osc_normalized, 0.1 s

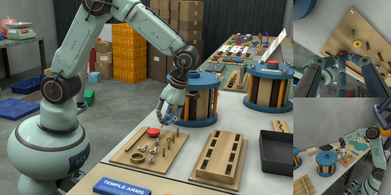R 379 48 70, -29 3 -96, 13 -99 -7, 0, tips 0 -5 145, 7 4 145, -6 3 146. Base. Camera 698 -905 516, -36 87 -33, 92 38 0

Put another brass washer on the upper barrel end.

[0.007, 0.080, -0.001, -0.014, 0.041, 0.002, 1.00, 0.000, 0.000, 0.000, 0.000, 0.000, 0.000, 0.000, 0.000, 0.000, 0.000, 0.000, 0.000]
